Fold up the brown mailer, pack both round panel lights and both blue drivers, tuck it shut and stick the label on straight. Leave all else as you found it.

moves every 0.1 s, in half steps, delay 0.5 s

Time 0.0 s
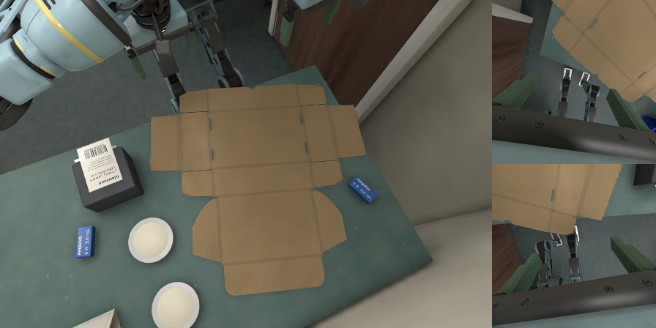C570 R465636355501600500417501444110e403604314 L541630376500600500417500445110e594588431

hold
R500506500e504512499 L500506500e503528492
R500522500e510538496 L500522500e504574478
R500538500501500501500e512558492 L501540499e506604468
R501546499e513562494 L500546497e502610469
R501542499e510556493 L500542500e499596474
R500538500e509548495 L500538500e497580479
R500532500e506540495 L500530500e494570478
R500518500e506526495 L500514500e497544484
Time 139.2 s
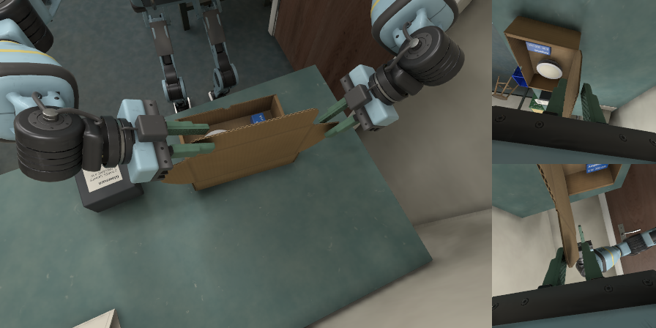C570 R496614302582550528467500595010e406604346 L547639318448584484531501405009e570608402

R496502514461498487500e426500502
R495504518453498483500 L497502500
R496506517450498483500 L497502500500500500500
R496508514449498482500
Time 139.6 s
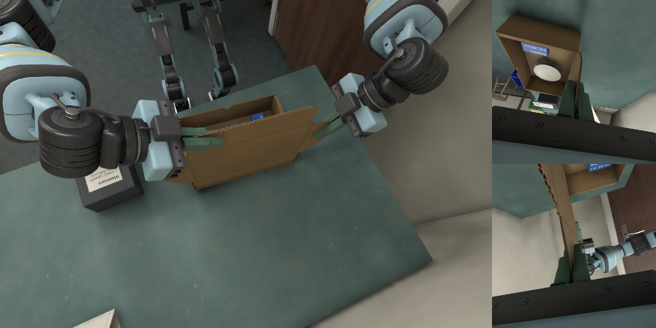C570 R497614302582550527468501595003e405605346 L546639317448584483531500405002e570608402

R496510514449498482500
R496512514450498483500
R498512513450498483500
R497514511450498483500
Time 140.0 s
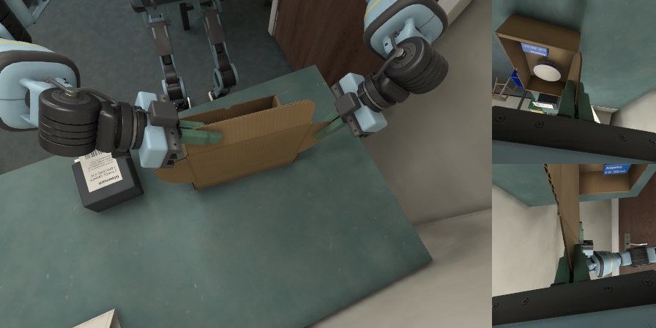C570 R496615305587548513470531590003e389606347 L546639317449584483531499405002e571608403

R498514510450498483500e464534508
R498516507451498482500e471534507
R498516507451496482500
R498516504450498483500
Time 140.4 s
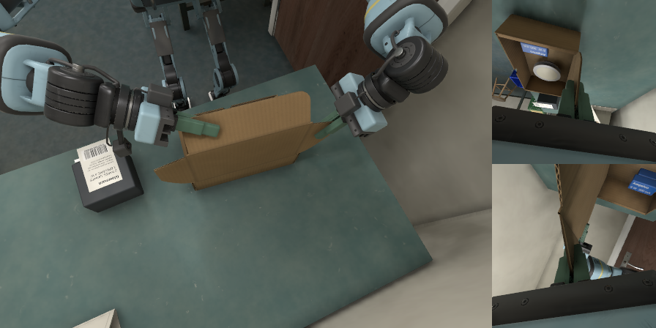C570 R495617308593536494477570568003e377610349 L546639317449584482531499405002e571608403

R501518504450498483500
R501518504451498482500
R503518503451498482500
R503518500450498483500
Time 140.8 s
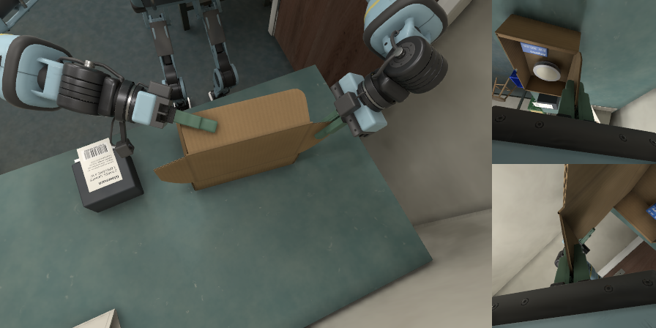C570 R494620310597520484487592536003e371617350 L546639317449584482531499405002e571608403

R504516499453498483500
R504514499461498487500
R504510499475498490528
R504504502496498498500
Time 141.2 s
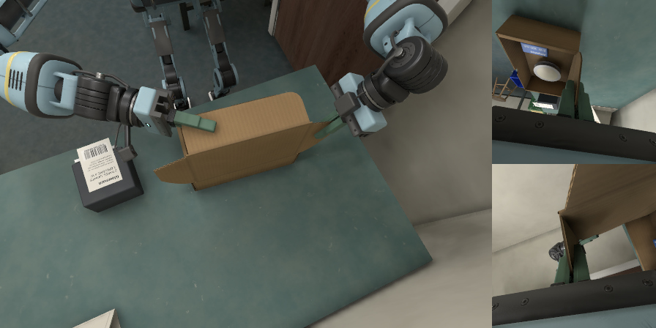C570 R494623310598502480498600503003e370635352 L546639317449584483531499405002e571608403

R497498503518498505500
R466488507539500513500e434402487
R437484511554502519514e407368498
R435482505557506516500e422368508
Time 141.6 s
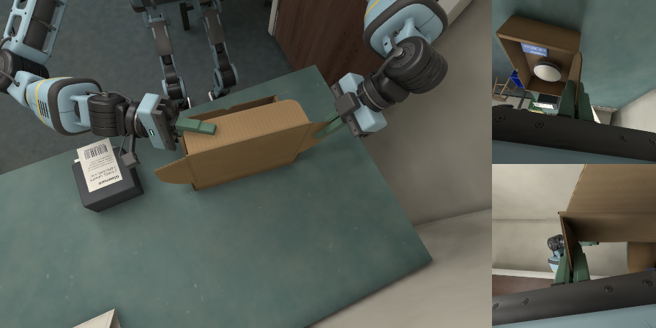C570 R494625310597484483510595470011e377657356 L546639317449584483531499405002e571608403

R453486499552510513500
R468488494549514513505
R475490490548516511500
R478490490548518511500
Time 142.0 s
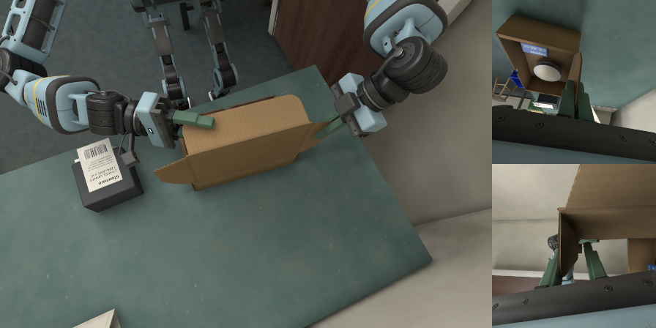C570 R490623311598495481503599489038e365639355 L546639317449584483531499405002e571608403

R478492490550520514500
R477488489556522514500
R477488486559524515500
R477490489560524516500
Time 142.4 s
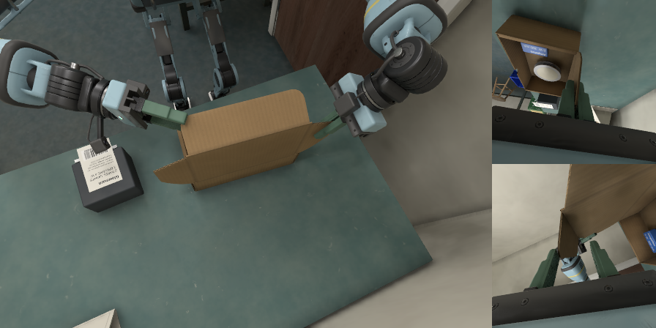C570 R480620311596513474494596528050e356615358 L546639317449584483531500405002e571608402

R477492486561524517500e519476497
R476496482561522520500
R476508473552510526500
R481520464544496531500
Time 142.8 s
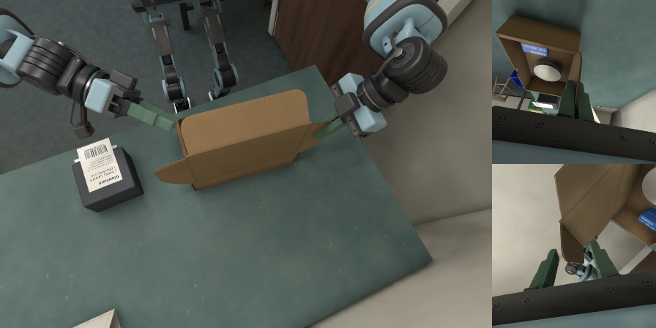C570 R475618309589534469493576564050e357599361 L546639317449584483531500405002e571608402

R485530460538488533500
R491528463530486527500
R492524467523486522500
R489526467520486522500
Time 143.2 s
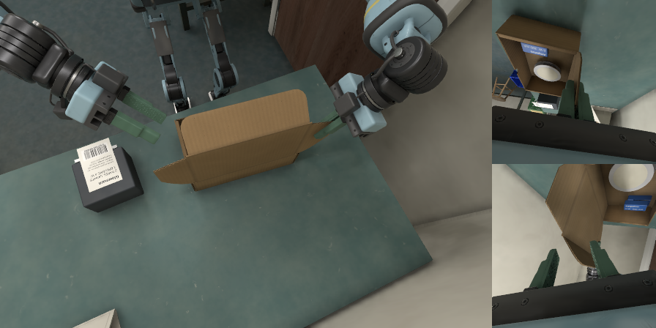C570 R468617304575563479497536593050e363595359 L546639317449584483531500405002e571608402

R494528473516486521500
R513544488508488512500
R533560500503488503474
R541568504500488500500
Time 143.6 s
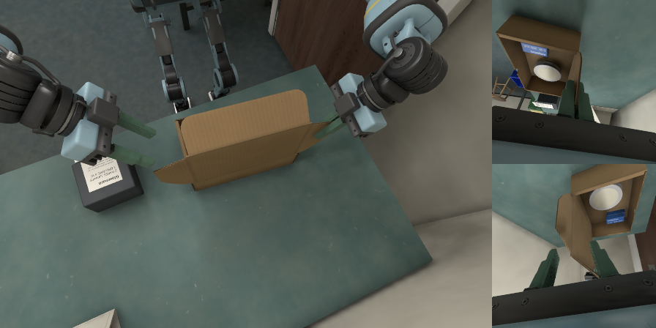C570 R466622297563578500484512598050e382595351 L546639317449584483531500405002e571608402

R539560505499490501460
R522534504500496500467
R507510502
R499500499500500500500
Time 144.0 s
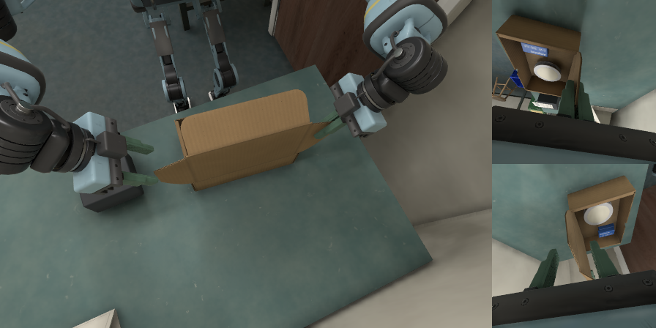C570 R469632294552584516472500596048e396599348 L546639317449584483531500405002e571608402

hold
hold
R498500504500522500500e460478509 L497502505500478500500
R497500511500544500500 L497502511500456500500
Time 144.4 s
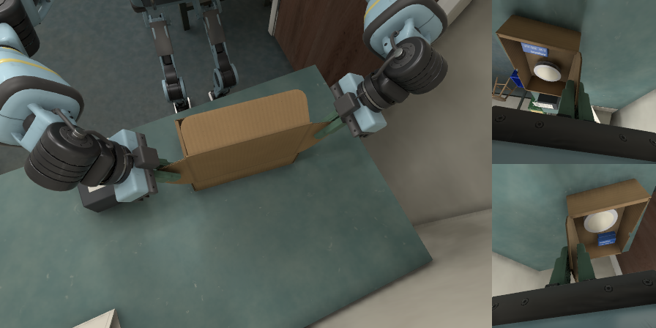C570 R474641294552584518468500595003e400603346 L546639317449584483531500405002e571608402

R498500515500552500500 L492502515500448500500e555484555
R499498514501552501500 L491502514501448501500
R502498514503552500500 L489502512501448501500
R502500514503554500500 L488502511500448500500
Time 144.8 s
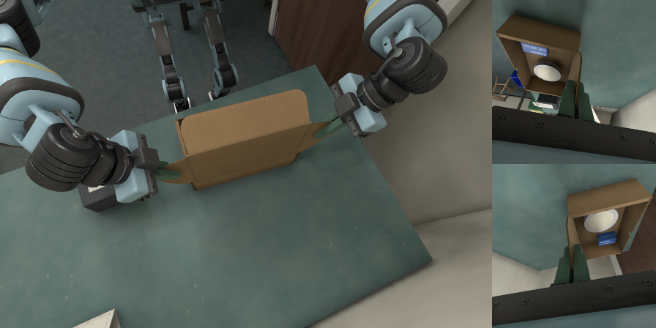C570 R474641294552584517469500595003e397601347 L546639317449584482533500406002e573608405

R503500516500552500500e478470517 L488502511499450501500
R505500517499552499500e485476513 L487504512497448500500
R505502517497552497500e491480511 L485504511494448500500
R505504520495550497500e498480510 L484506512492450500500
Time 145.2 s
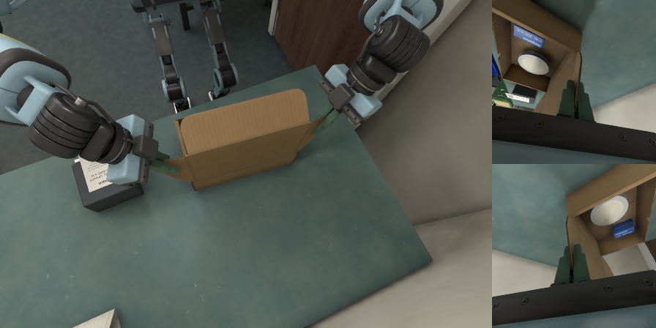C570 R474640297554584495507501600003e384594351 L544639320460584464567500425002e584604416

R507504520496550496500e505490503 L484506512490452501500
R509504519496550496500e513500496 L484506509490450501500
R509504516497550494500e523508490 L483506508491450502500
R511506515496550493500e528514486 L484508506490450504500
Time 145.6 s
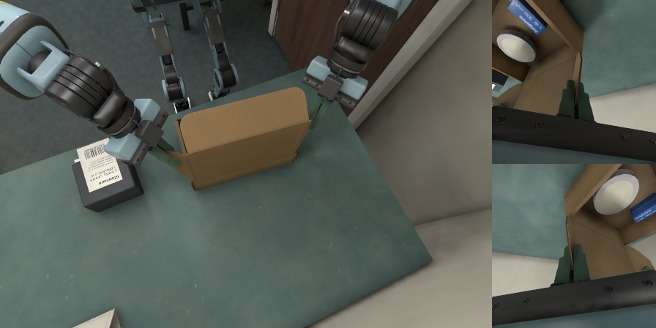C570 R474641301550582472546502589003e380588355 L542639322478583449590498457002e586597422

R512506513498550491500 L483508505490452504500e475494472
R512506513496548490500 L483508505487452504500e475506466
R508510517489538488500e536504492 L484512509481460503500e480508472
R502516523481528488500e521528484 L485516516472472498500
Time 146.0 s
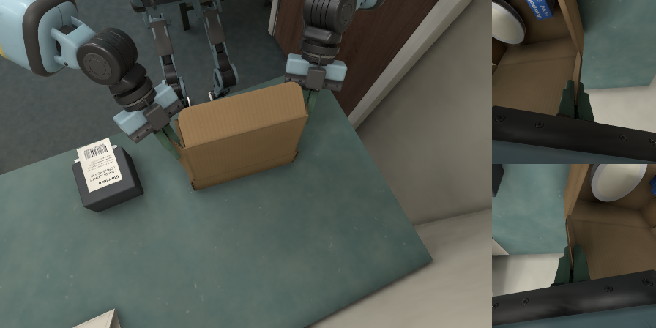C570 R475641305536577447580504560003e382587355 L538640325503578437600496500002e582590421

R496524525471516486500 L487524522464486492500
R491530529461504484500 L489530526457496488500
R490536528457498488500 L491536529456502483500e504538483
R490536522459496491500 L493536525458506484500e497542479
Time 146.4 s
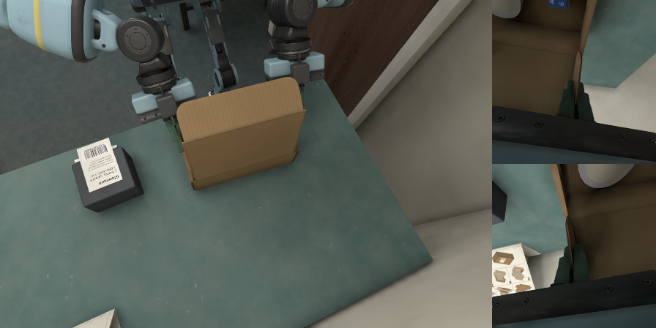C570 R477642308522569431596500529003e390587353 L535641327524570433594501535002e577590416

R494524514476496494500 L495524515475504490500
R498510504
hold
hold
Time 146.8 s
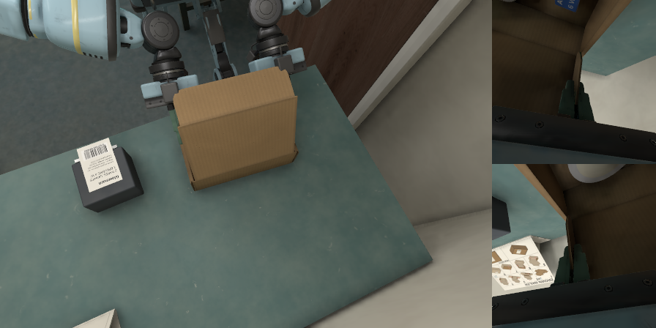C570 R476647314524546414597496524003e392595349 L533646332533546418592504539002e578595413

R500504500503500500522
hold
hold
hold
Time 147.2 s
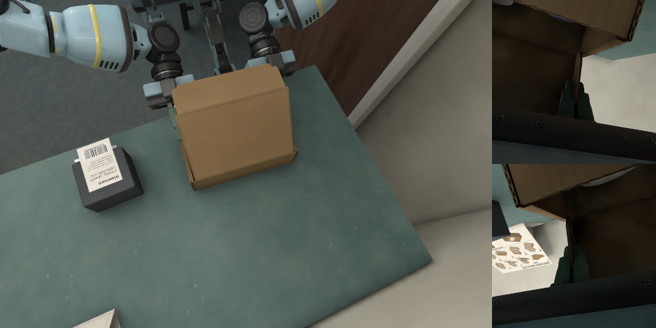C570 R475650317527530408596496527003e393599348 L532649335534530411593504537002e577599411

R497502505504498502500
R478518541522490513500e471484510
R455530570537482526505e442468520
R430508542534470534500e390460539
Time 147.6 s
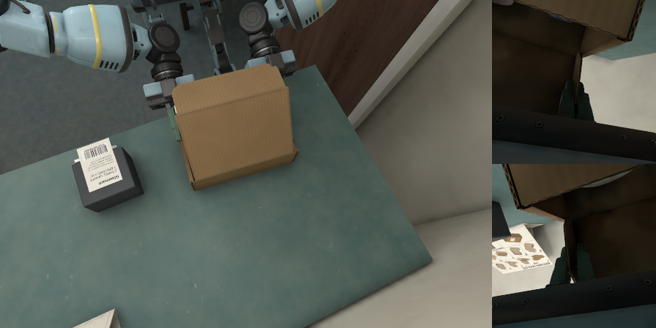C570 R475651317527530409596496527025e393599348 L532649335534530411593504537002e577599411

R418480498524458535506e355460563
R439454483518454532500e377456570
R470438484515458529500e429452561
R489434485513462526510e462462545
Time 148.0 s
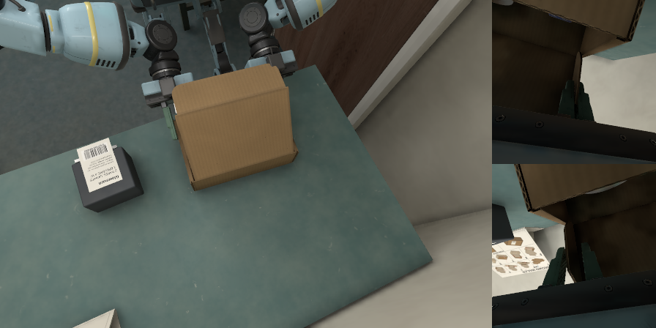C570 R470654325530546416594501534025e387596350 L532649335534530411593504537002e577599411

R495434488513464526500e479484524
R496436490511462528511e490500507
R510442502514458530500e515506487
R527446516517454533513e543506470
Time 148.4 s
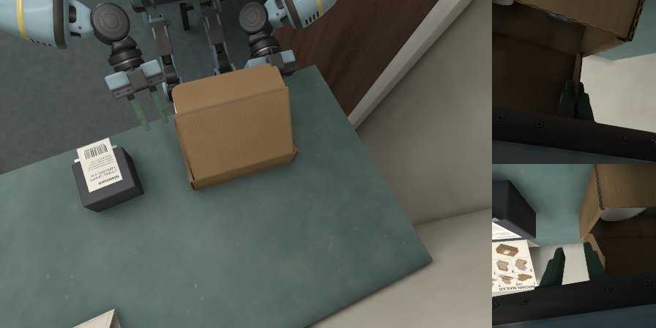C570 R457646323538566436577516562031e362586364 L532649335534530411593504537002e577599411

R543452524516452536500e567508458
R551458524518450538510e590510451
R566474519518452538500e613514449
R584492513516452536500e640506458
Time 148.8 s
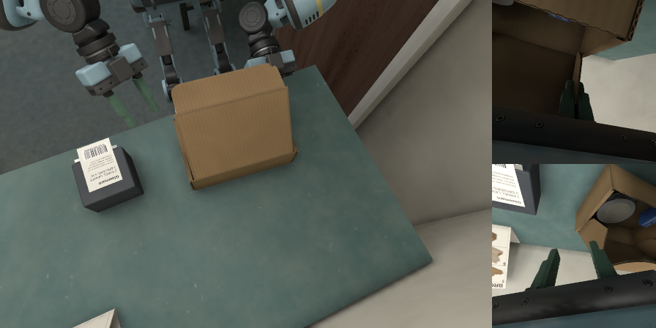C570 R456633321539578451556522580052e360584366 L532649335534530411593504537002e577599411

R594504509516452536500e656496476
R596504508515452535500e660494496
R598508514514460528500e658492514
R605514518510472520500e651500528
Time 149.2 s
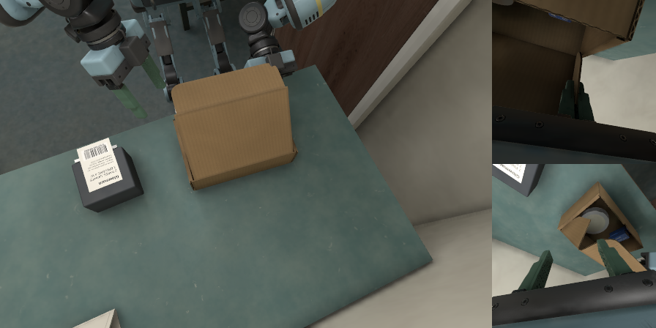C570 R468622326527594479512519597075e379586356 L532649335534530411593504537002e577599411

R610520527504484513500e640510536
R610528533501494504500
R572530527504500502500
R523530514511500503482
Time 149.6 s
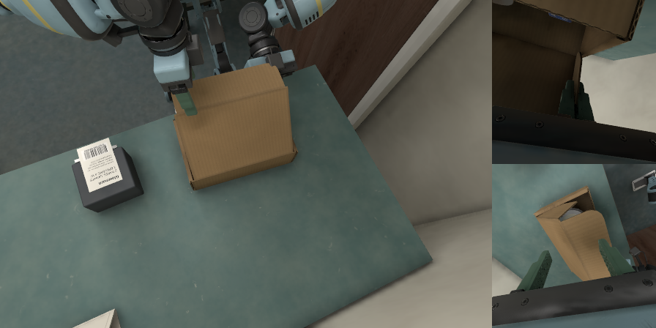C570 R489623329506600498475504597075e414586354 L532649335534530411593504537002e577599411

R497530508515500505500
R495530510515500505500 L501504499501500501522
R498520507510500502500
hold
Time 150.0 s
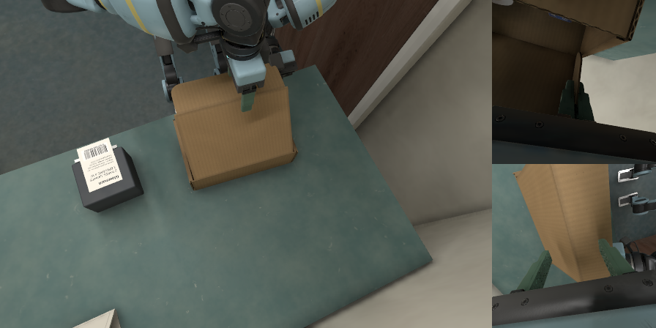C570 R510628336499600502467498594075e440590361 L532649335534530411593504536002e577599411

R500502500500502500500
R500500500 L499498501503500500500
L493514534520506504500
L489532574539512505504e525480537
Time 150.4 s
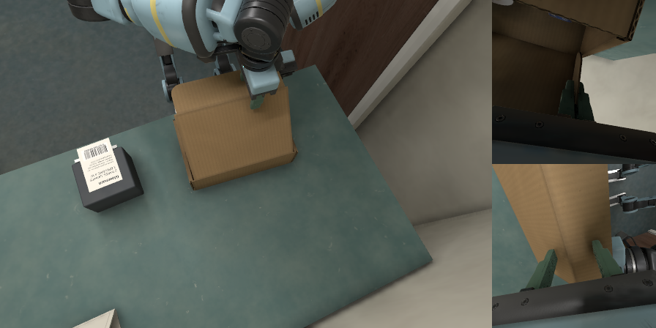C570 R510634338495599512467487594057e442594361 L532650335534530411593504536015e577599411

L522530572548516508500e551484572
L563516543548518508491e579506606
L572510508544526507500e571524600
L556512479539536505488e543522566
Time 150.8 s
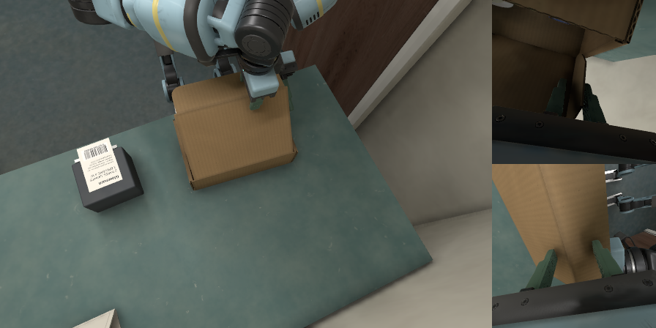C570 R510635338495599513468486594057e442594361 L531650336533533412593504536024e579598413

L542514463537540502500e514502528
L536514459535540501500
L532514455530540500500
L530518452526544499500
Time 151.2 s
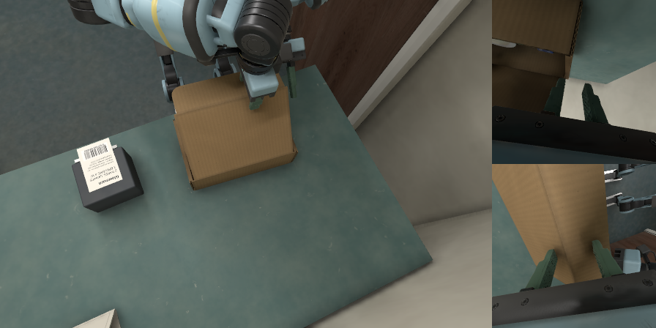C570 R510634338495599513468487594057e442594361 L541656348517566427598498521016e592599431

L523520447520548498491
L511520437508552500500
L504522432501556501500
L504524429497556500500
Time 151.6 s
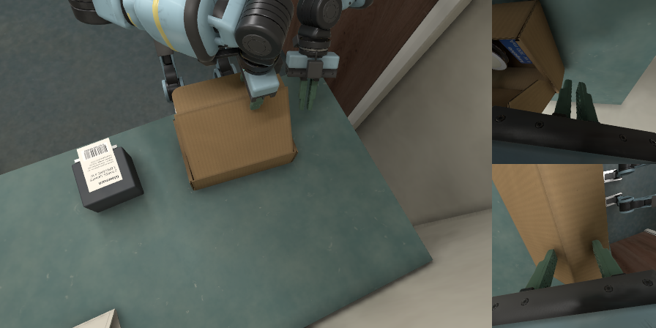C570 R510634338496599513468487594057e442594361 L549659339496583445600498490009e593599433

L498524429494556503500
L487530431491554505500
L468536440488550511500
L439546453483540518500
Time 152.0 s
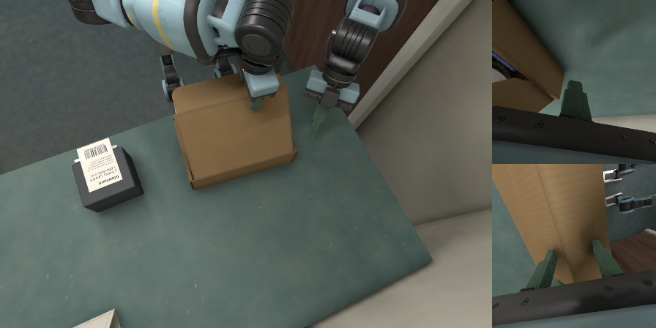C570 R510634338496599513468487594057e442594361 L552663325477588459588501453000e588606421

L428548468483530520500
L449532494489516512500
L479512513
L496502514
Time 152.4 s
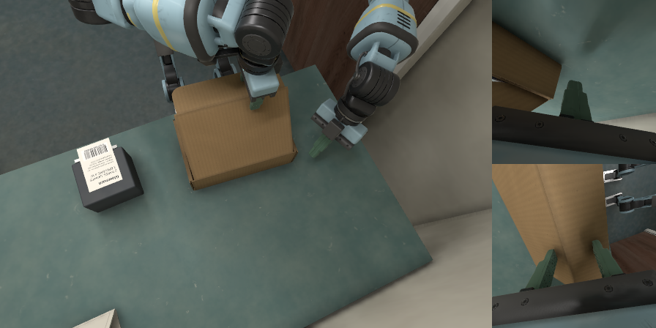C570 R510634338496599513468487594057e442594361 L548670311457584467562502422000e577619406

hold
L500502500500500500500
hold
R500506500497500500500
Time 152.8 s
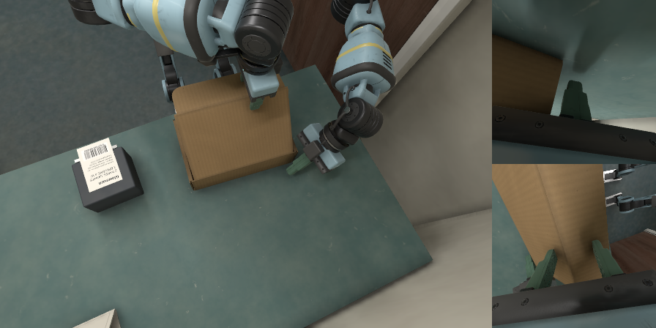C570 R510634338496599513468486594057e442594361 L537677308444577468550501414000e573628403

R497518505490500498500
R495528512485500495503
R495534512482500492500
R497536511483500493504
